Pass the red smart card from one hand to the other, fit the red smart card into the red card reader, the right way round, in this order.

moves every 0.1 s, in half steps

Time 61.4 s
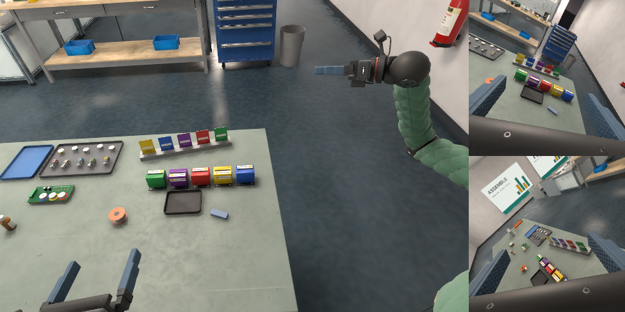C544 R556592433410517540544539581110e674681445 L438612304496517599597478507110e487699185

R502498499 L502498499
hold
R497494502499500503500
R491492508499502505500e491500501
R482488513499502505500e489496504
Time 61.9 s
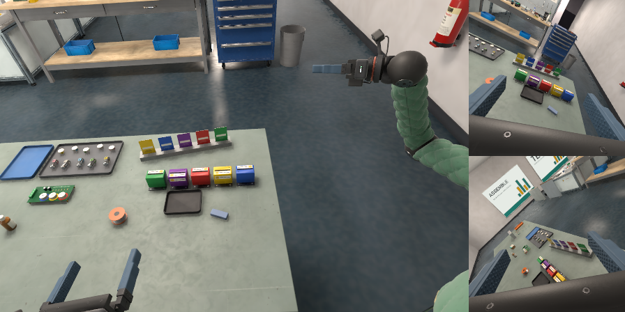C544 R554591434410515541544540581110e673681445 L438612304496517599597478507110e487699185

R472486516498502508500e484494504
R465482520498504513500e480494505
R457480525497504515500e476492507
R449478527498504517500e470490508
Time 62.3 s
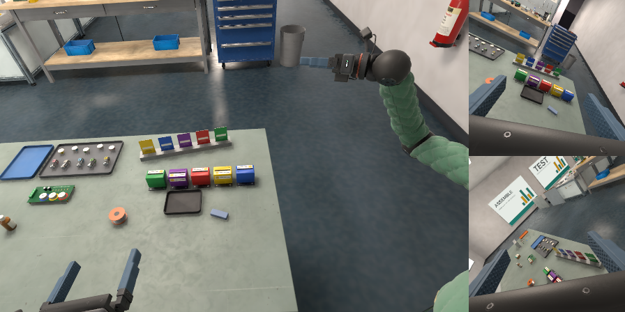C544 R545587439410508543542546579110e670679447 L438612304496517599597478507110e487699185

R441476529498504517500e469486511
R433476532498504520500e468482512
R427476530500502521500e465482511 L503496498
R420478530503502521500e463480512
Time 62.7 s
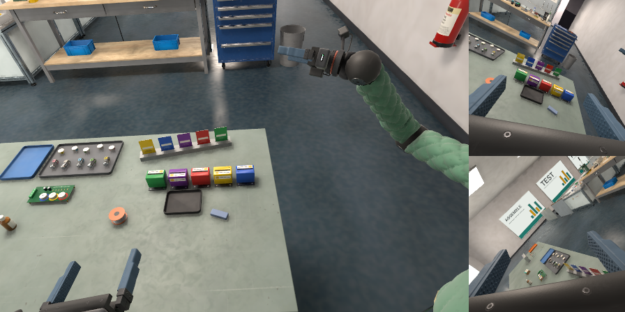C544 R529583446411496545537552577110e663674449 L438612304496517599597478507110e487699185

R416480527506500522500e460476511
R410482524507498521500e460472514
R404488518509496520500e458466515
R400494511514494520500e457466513
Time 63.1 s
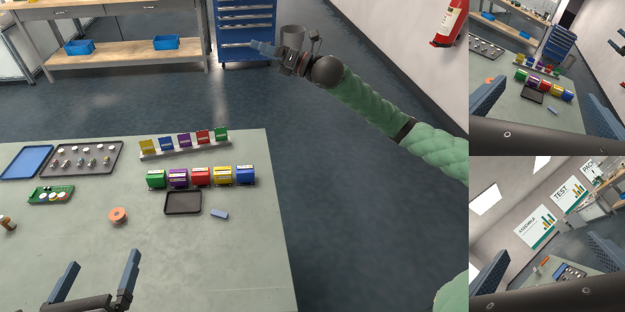C544 R509580451412480543528552581110e655667453 L438612304496517599597478507110e487699185

R400500502516490516500e456466512
R398510494519486512500e456462512
R395518486518482508500e457456513
R396530479520478502500e456454512
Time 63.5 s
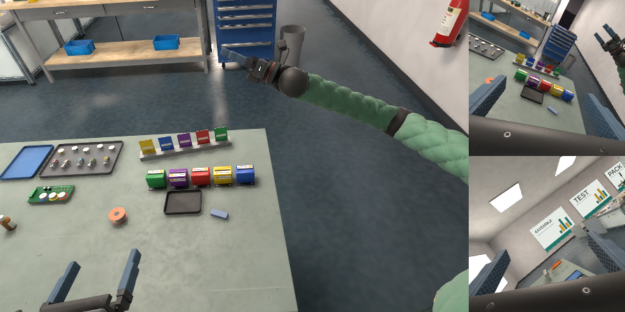C544 R486584449410468530515543589110e647659455 L438612304496517599597478507110e487699184

R400540474520474498500e458452511
R407550470519472494500e459450510
R411560470521470488500e457444509
R418570473522470485500e458442508
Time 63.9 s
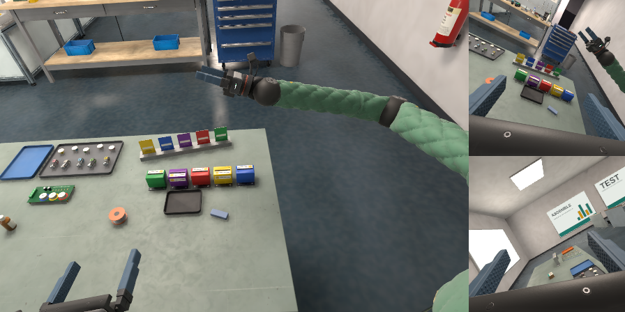C544 R465596442405470507498529596110e639648457 L438612304496517599597478507110e487699184

R428580479520470479500e462444506
R439590486520472475500e461444504
R451592498521474472500
R464596509521478467500
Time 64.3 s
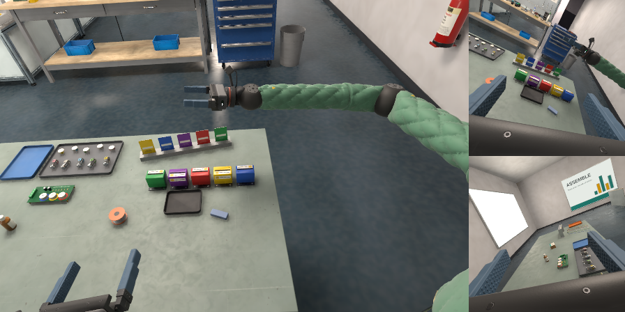C544 R452615440402488484482516597110e632636459 L438612304496517599597478507110e487699184

R477596520517480465500e470440501
R487596530518484462500e469444499
R497592539516488463500
R507588549515490462500
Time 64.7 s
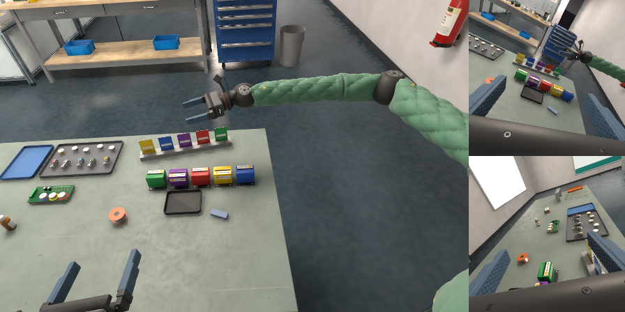C544 R449637447405516473475509596110e629624459 L438612304496517599597478507110e487699184

R518578556515492462500
R526568561514496464500e476456495
R530560564512500465500e478466494
R532554564511500466500
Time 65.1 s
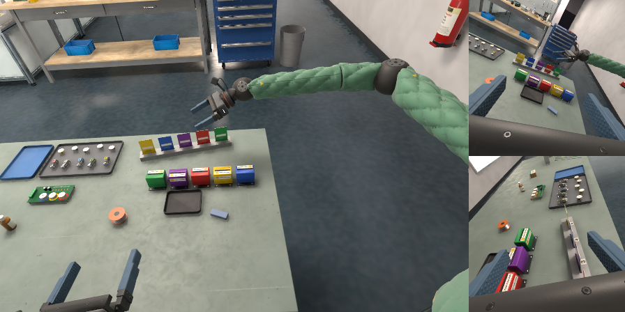C544 R454652461413543474474506596110e627613459 L438612304496517599597478507110e486699184

R533542562511502471500
R535538556510502473500
R533526550508504477500
R528520541505504481500
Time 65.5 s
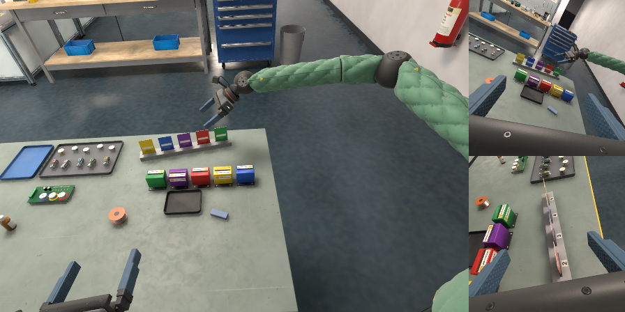C544 R460659472422559478477505597110e626606458 L438612304496517599597478507110e486699184

R524512534505504485500
R518508524506502490500
R511502512
R506500503501500497500
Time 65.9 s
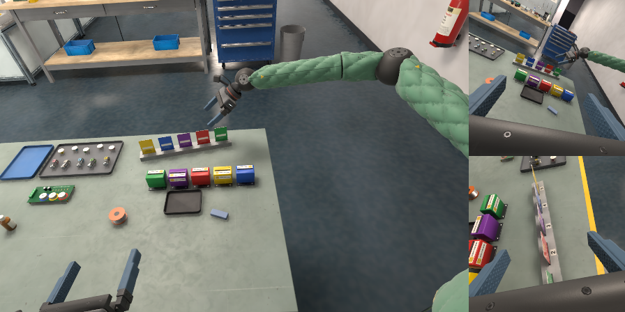C544 R463661477425564481478503598110e626604458 L438612304496517599597478507110e486699184

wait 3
R502496499
hold
R503494498
hold
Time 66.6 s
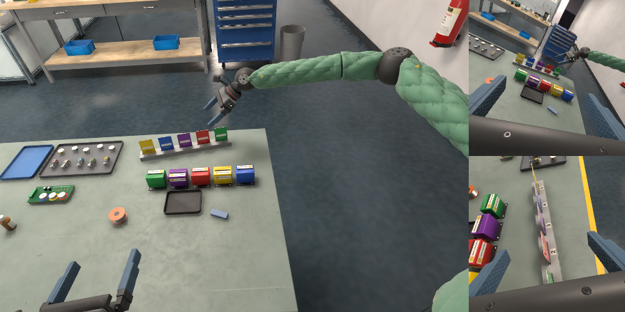C544 R463661477426564481478504598110e626603458 L438612304496517599597478507110e486699184

R504494500
hold
hold
R487526485500500500460
R471556473500500500460
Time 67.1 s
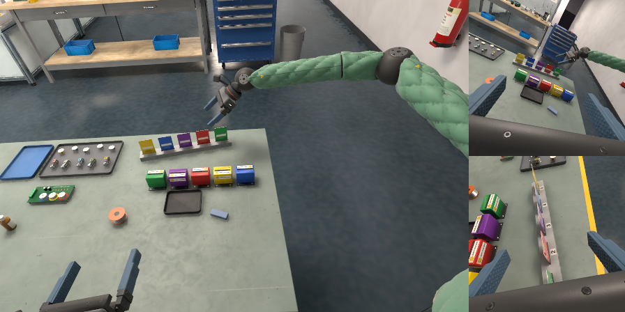C544 R462663476426564481478503598110e625604458 L438612304496517599597478507110e487699184

R465568472500500500460
R468556481501502502460
R478542485501502502460
R483530491500500500472
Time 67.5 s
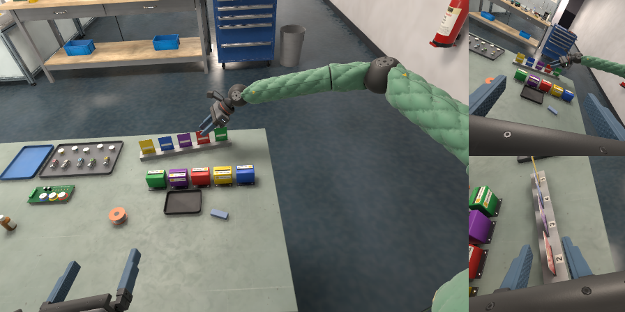C544 R455676471426564482479503598032e618610456 L438612304496517599597478507110e486699184

R493514495
hold
L503496501
R504496500500500500475
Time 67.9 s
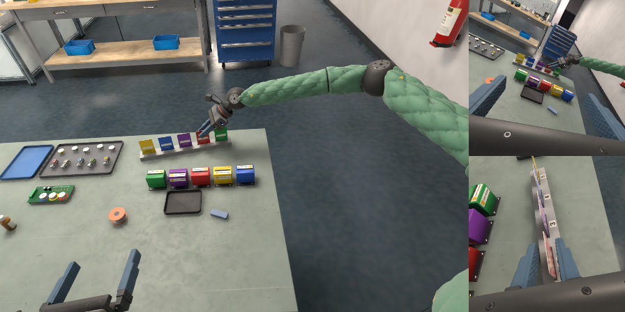C544 R454678471426564481478504598025e616612456 L438612304496517599597478507110e486699184

hold
R503498501
hold
hold
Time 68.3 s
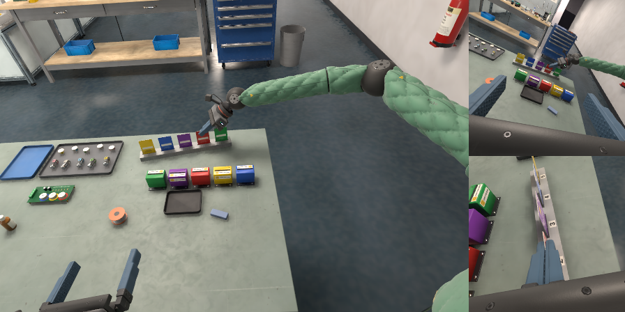C544 R454678471426564481478504598000e616612456 L438612304496517599597478507110e486699184

hold
hold
hold
R503470501e485492495 L502496496500502507496
